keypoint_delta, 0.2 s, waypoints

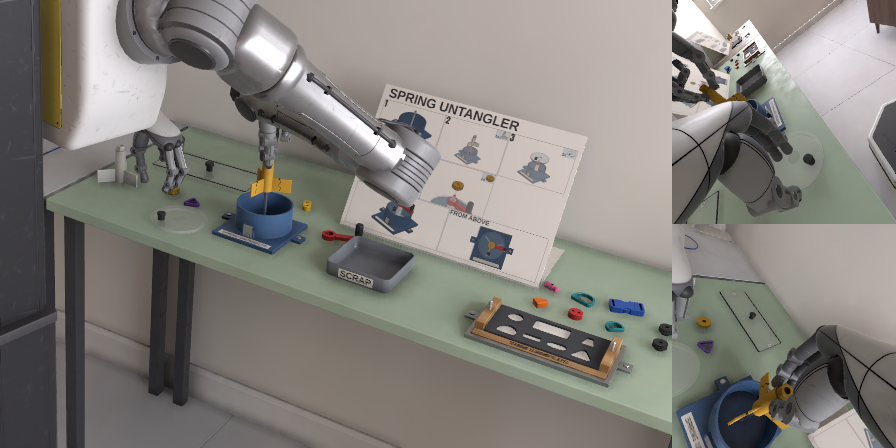R -45 775 1809, 0 100 1, -6 -1 100, 14, tips 16 34 134, 26 63 135, 7 64 135, -11 43 65. L -259 853 1821, -1 100 -1, -91 0 42, 40, tips 14 -23 134, 25 -79 135, 7 -79 136, -11 -44 71. Base. Camera 930, 5 45 89, 99 -11 0

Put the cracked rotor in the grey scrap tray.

R522468488499499511501500485t502522492i498488496m499489495r500501497 L489497516503501490501500511t500500500i500501500m500500500r500500500 B500500500
